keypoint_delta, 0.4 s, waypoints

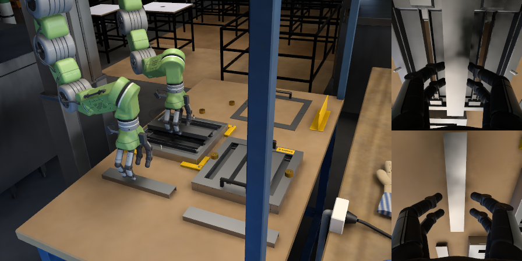R -220 648 921, 0 100 0, 45 0 89, 53, tips 18 -35 146, 18 35 146, -18 35 146, -18 -35 146. L -97 657 1187, 1 100 -1, 46 1 89, 37, tips 18 26 146, 18 -27 146, -18 -27 146, -18 26 146. Base. Camera 709, -3 49 87, 100 5 0

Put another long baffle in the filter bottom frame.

R501515500496500498501500505t500500500i500500500m500500500r500500500 L495508505499501482512500508t500473489i500539483m500540482r500462482 B500500500
